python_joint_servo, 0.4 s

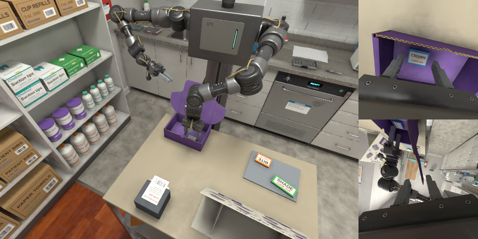R joints 61 90 -113 138 1 18 14, 285 -238 239, 26 92 -31, -90 10 -43, 35. L joints 82 -7 -114 73 -65 -2 -15, 494 -20 58, 0 0 -100, -12 -99 0, 64. Torso joints 903. Base. Camera 1163 140 895, -65 -23 -72, -34 94 1
right.servo_j([1.073, 1.571, -1.979, 2.414, 0.012, 0.316, 0.241])
right.gripper.move(0.035)
left.servo_j([1.423, -0.120, -1.991, 1.279, -1.140, -0.031, -0.263])
left.gripper.move(0.064)
torso.move(0.903)
base.move(0.000, 0.000, 0.000)

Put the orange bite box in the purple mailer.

right.servo_j([1.074, 1.567, -1.978, 2.418, 0.011, 0.306, 0.243])
left.servo_j([1.541, 0.029, -1.930, 1.489, -1.197, -0.041, -0.245])
